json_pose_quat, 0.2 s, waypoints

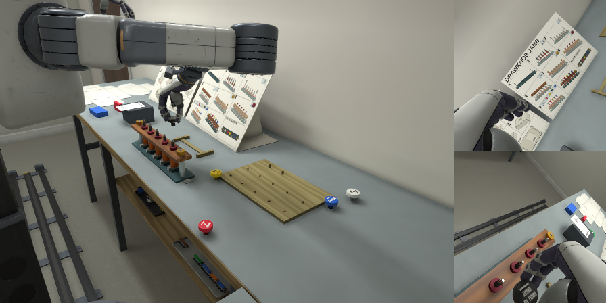R 419 -54 167, 0 0 -100, -14 99 0, 27, tips 16 26 124, 25 68 125, 6 68 125, -10 43 56, -22 42 51. L 511 377 432, 0 0 -100, -77 64 0, 96, tips 15 12 123, 21 -106 124, 4 -106 125, -13 -107 122, -28 -104 102. Base. Camera -201 -862 509, 67 61 -42, 68 -74 -1
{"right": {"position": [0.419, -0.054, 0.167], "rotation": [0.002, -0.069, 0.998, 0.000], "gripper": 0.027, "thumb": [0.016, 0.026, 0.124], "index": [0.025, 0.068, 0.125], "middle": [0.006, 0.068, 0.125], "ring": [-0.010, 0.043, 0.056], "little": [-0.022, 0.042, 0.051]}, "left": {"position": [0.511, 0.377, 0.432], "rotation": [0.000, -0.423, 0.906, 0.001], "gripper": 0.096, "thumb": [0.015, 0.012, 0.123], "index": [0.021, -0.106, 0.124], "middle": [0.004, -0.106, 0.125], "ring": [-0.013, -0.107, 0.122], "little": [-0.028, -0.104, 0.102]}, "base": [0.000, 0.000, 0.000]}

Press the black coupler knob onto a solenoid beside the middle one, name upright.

{"right": {"position": [0.400, -0.043, 0.162], "rotation": [-0.001, -0.142, 0.990, 0.000], "gripper": 0.012, "thumb": [0.019, 0.058, 0.111], "index": [0.022, 0.049, 0.119], "middle": [0.005, 0.050, 0.118], "ring": [-0.010, 0.044, 0.056], "little": [-0.021, 0.041, 0.052]}}
